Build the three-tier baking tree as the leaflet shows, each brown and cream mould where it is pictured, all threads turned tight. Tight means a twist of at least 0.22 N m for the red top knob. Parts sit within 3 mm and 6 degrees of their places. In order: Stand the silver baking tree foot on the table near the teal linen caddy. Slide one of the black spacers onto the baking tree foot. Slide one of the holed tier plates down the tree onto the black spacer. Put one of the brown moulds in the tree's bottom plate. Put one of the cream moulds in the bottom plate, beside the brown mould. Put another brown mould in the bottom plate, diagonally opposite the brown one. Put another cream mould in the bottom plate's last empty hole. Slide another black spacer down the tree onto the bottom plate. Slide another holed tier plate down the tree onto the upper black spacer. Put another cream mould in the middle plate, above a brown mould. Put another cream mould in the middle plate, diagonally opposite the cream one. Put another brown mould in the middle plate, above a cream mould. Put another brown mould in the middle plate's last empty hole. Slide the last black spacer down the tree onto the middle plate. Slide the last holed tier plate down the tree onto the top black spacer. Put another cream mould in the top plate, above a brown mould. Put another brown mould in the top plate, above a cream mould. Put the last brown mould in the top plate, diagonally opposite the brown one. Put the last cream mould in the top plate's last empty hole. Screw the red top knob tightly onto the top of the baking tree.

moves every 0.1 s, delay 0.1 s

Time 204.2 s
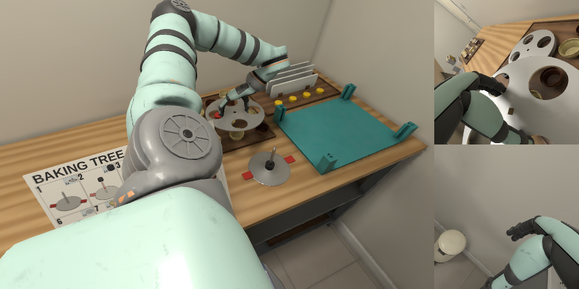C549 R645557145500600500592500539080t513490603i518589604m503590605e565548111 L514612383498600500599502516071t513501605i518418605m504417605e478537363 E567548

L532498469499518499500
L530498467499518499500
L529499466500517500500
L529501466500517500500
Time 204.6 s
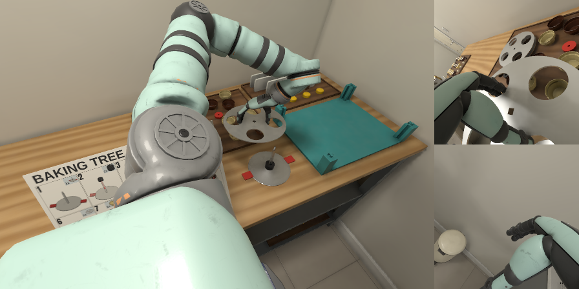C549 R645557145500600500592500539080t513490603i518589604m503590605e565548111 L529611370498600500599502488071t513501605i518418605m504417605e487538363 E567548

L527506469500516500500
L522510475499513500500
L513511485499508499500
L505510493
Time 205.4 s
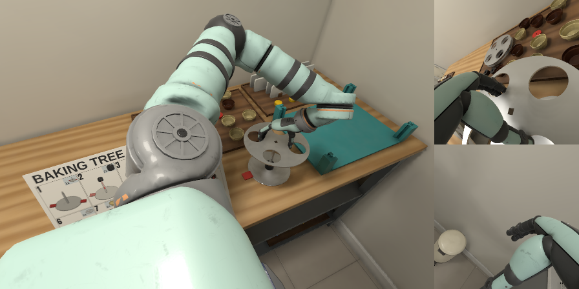C549 R645557145500600500592500539080t513490603i518589604m503590605e565548111 L543617355498600501593502463071t513501605i518418605m504417605e502543362 E567548

L499499500500500499500
L499499499502500498500
L499501499505500497500
L499503499505500496500
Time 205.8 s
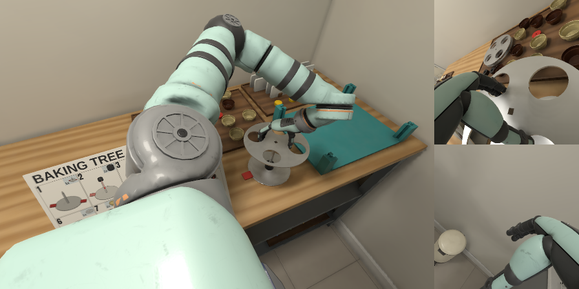C549 R645557145500600500592500539080t513490603i518589604m503590605e565548111 L543618355499600502593501463071t513501605i518418605m504417605e501544362 E567548

L499506499504500497500
L499508499503500498500
L499509500
L499510500
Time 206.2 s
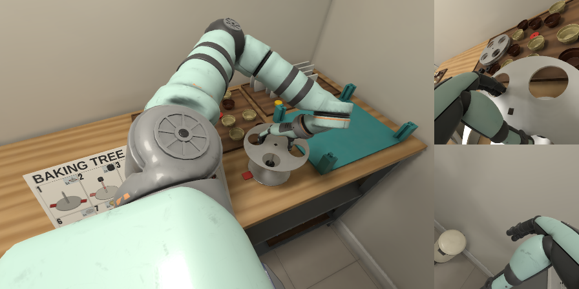C549 R645557145500600500592500539080t513490603i518589604m503590605e565548111 L543621355504600509593500463071t513501605i518418605m504417605e502546362 E567548

L499511500t501484501i501511502m498505501
L498515499503500499500
L498518499507500497500
L498520498511500495500
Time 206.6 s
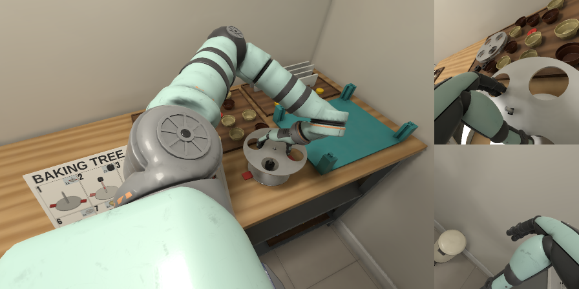C549 R645557145500600500592500539080t513490603i518589604m503590605e565548111 L543627355504599511593500463072t513501605i518418606m503417606e503550362 E567548

L498521498514500494500
L498521498512500495500e513512495
L499520498508500496500e514508495
L499515499504500498500e510506496
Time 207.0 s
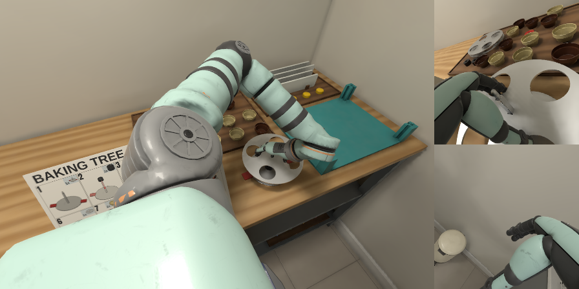C549 R645557145500600500592500539080t513490603i518589604m503590605e565548111 L543637355511595528593500463071t513501605i518418606m502417606e507556360 E567548

L499509500t501489501i500509501m500503500e505503498
L499503500t500496501i500503501m500501500
Lt500501500i500499500m500499500
Lt500501500i500499500m500498500
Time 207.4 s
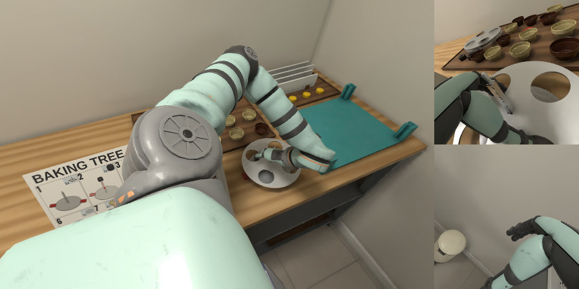C549 R645556145500600500592500539080t513490603i518589604m503590605e565548111 L543642355513594532593500463072t513502605i518417606m503417606e510557359 E567548

L499499500t500502500i500499500m500498500
Lt500502500i500498500m500497500
Lt500502500i500498500
Lt500503500
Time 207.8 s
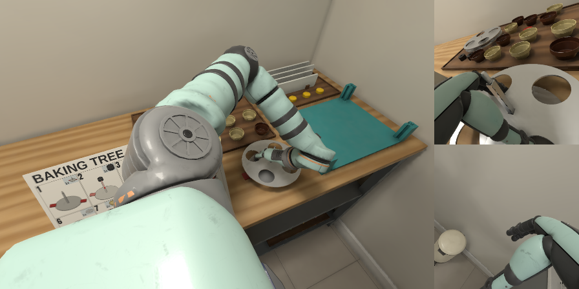C549 R645556145500600500592500539080t513490603i518589604m503590605e565548111 L543642355513594531593500463079t513505605i518414605m503414606e510558359 E567548

Li500499500
Lt500502499m501500499
hold
Lt500502500
Lm500499500
hold
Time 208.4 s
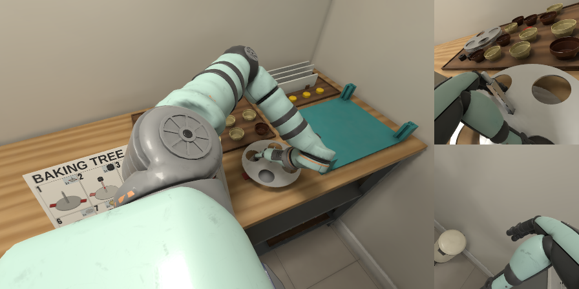C549 R645556145500600500592500539080t513490603i518589604m503590605e565548111 L543642355513594531593500463081t513508604i518413605m503413605e510558359 E567548

hold
L498499501
hold
hold
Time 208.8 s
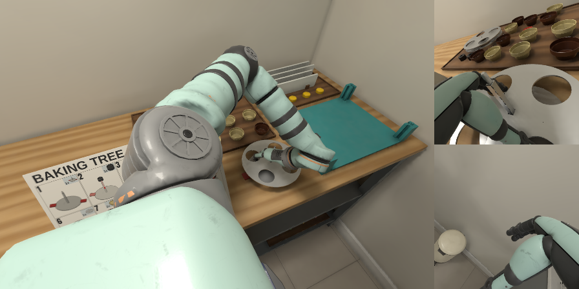C549 R645556145500600500592500539080t513490603i518589604m503590605e565548111 L543642355513594531593500463081t513509604i518413605m503412605e510558359 E567548

hold
L499492500e502492500
L499484502t500494501i499503500m500503500e502483501
L499477512498501501500t500492501i499505500m500505500
L498475525495503502500i500505500m500505500
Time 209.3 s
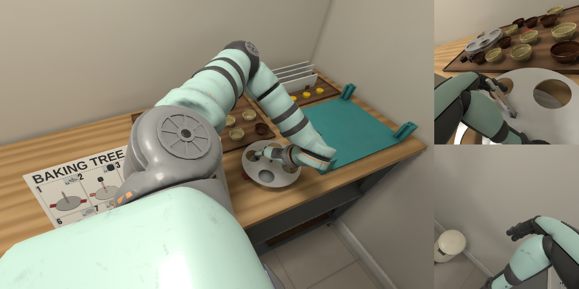C549 R645557145500600500592500539080t513490603i518589604m503590605e565548111 L543639355513594531593500463081t513508604i518414605m503413605e510554359 E567548

L497485541492504504500i500504500m500505500
L497498553489504505500t500498500m500501500
L498505557488505505500t500492501i500506501m500503500
L498507556489505505500t500501500i500501500m500502500
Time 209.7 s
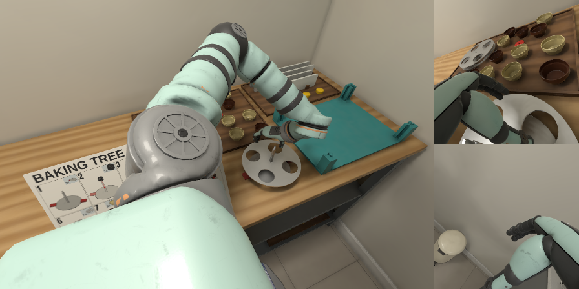C549 R645556145500600500592500539080t513490603i518589604m503590605e565548111 L542633371509598519591500458069t513501605i518420605m503418605e503547362 E567548

L498506551491505505500t500502500i500499500
L498505544492505504500t500504499
L498503532494503503500
L498502519497502502500
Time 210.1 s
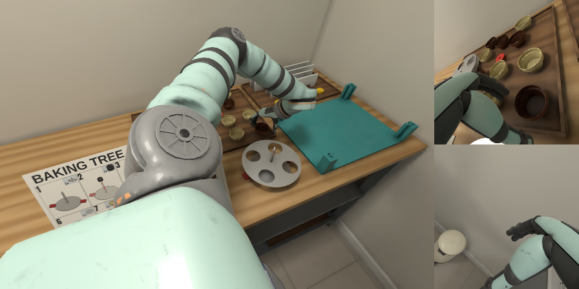C549 R645556145500600500592500539080t513490603i518589604m503590605e565548111 L541636393502600503587500452067t513500605i518421606m503420605e503550361 E567548

L499500508
hold
L499499500
hold
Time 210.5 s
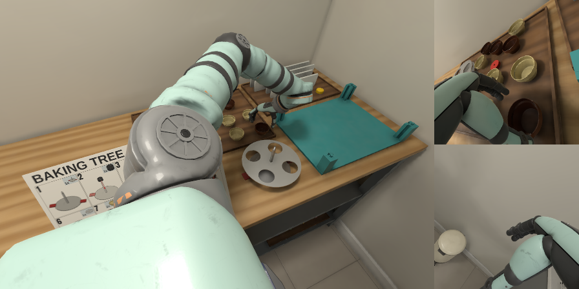C549 R645556145500600500592500539080t513490603i518589604m503590605e565548111 L541637398500600500587500450068t513501604i518421606m503420605e505552361 E567548

L499500500
L499505500
L500510500t500496500i500502500m500503500
L500512500t500494500i500504500m500505500
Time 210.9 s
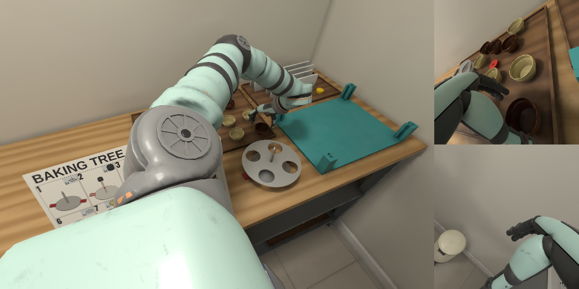C549 R645556145500600500592500539080t513490603i518589604m503590605e565548111 L541639398500600500587500450068t513501604i518421606m503420605e505552361 E567548

L499511500t500494500m500505500
L499506500t500494500i500504500m500505500
Lt500494500i500504500m500505500
Lt500495500i500504500m500505500
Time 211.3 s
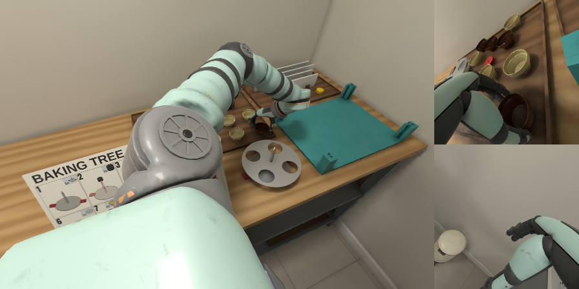C549 R645556145500600500592500539080t513490603i518589604m503590605e565548111 L541643398500600500587500450056t513494604i518425606m503427605e507556360 E567548

Lt499500500i500504500m500501500
Lt500499500i500499500
Lt500494500i500502500m500501500
L499498500t501491500m500502500
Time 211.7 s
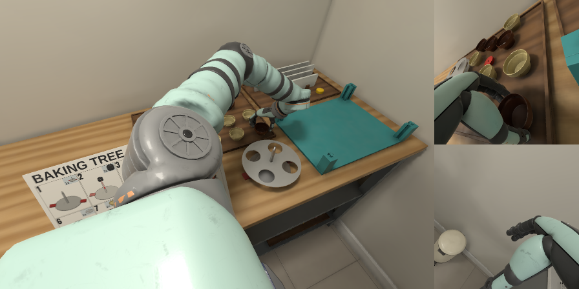C549 R645556145500600500592500539080t513490603i518589604m503590605e565548111 L541643398500600500587500450054t513494604i518427606m503428605e507556360 E567548

L499492500t500492500i500504500
L499484498m500504500
L501474488500501500500i500505500
L505468476
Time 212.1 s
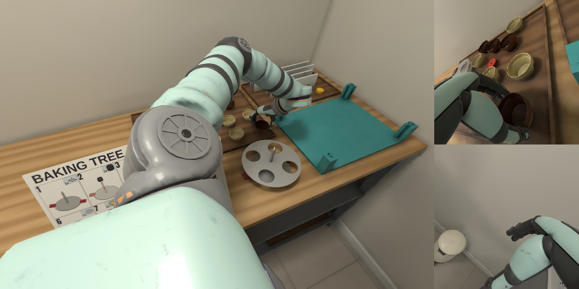C549 R645556145500600500592500539080t513490603i518589604m503590605e565548111 L541638397500600500586500450052t513492605i518427606m503427606e506554361 E567548

L509473462500502500500
L511482452
L512491451499502501500
L511499457499502501500
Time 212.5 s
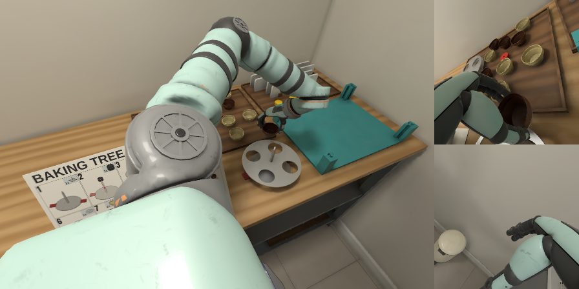C549 R645556145500600500592500539080t513490603i518589604m503590605e565548111 L546629380501600501585500447052t513492605i518428606m503428606e504544361 E567548

L507506472
L502511488499501500500
L499508496
hold
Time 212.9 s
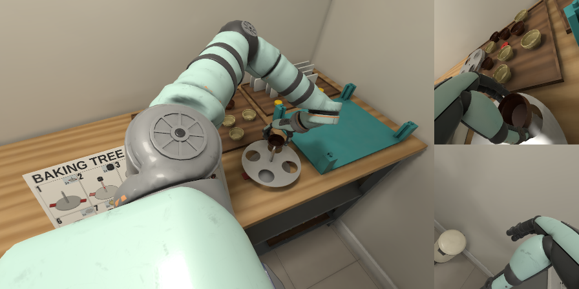C549 R645556145500600500592500539080t513490603i518589604m503590605e565548111 L548632370500600500584500445052t513492605i518428606m503428606e508546360 E567548

hold
hold
L501505501499500500500
L502511501498500500500
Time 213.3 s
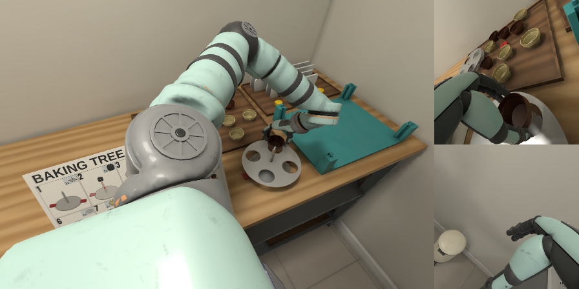C549 R645556145500600500592500539080t513490603i518589604m503590605e565548111 L549632370500600500584500445052t513492605i518428606m503428606e509546360 E567548

L501513501498500500500
L500512501t500495500i500503500m500502500
L498506500500500500500t500498500i500501500m500501500
Lt500501500i500499500m500499500
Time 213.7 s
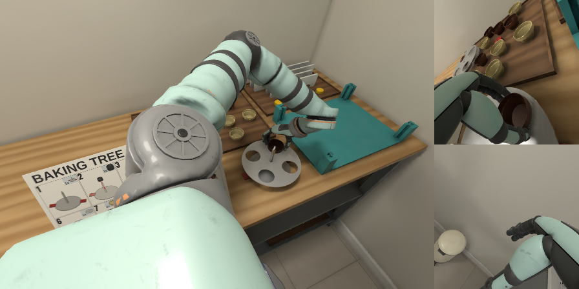C549 R645556145500600500592500539080t513490603i518589604m503590605e565548111 L549638370499600497584499445052t513492605i518428606m503428606e510550359 E567548

Lt500501500i500498500
L499499500t500502500i500498500m500498500
Lt500502500i500497500m500497500
Lt500504500i500497500m500496500
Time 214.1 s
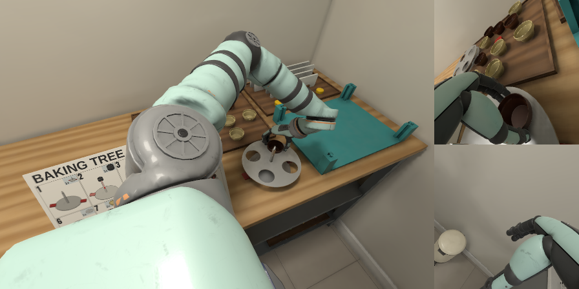C549 R645556145500600500592500539080t513490603i518589604m503590605e565548111 L549638370499600497584499445056t513494605i518426606m503426606e510550360 E567548

Lt500504500
hold
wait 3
L499493500
L497486501500499500500t500503500i500497500m500498500
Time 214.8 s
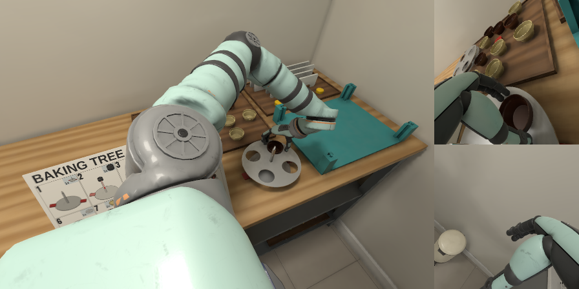C549 R645556145500600500592500539080t513490603i518589604m503590605e565548111 L549638370499600497584499445063t513498605i518423606m503422606e510550359 E567548

L488482507500497500500
L478481513500494500500
L467490520501490500500
L458502525501487500500
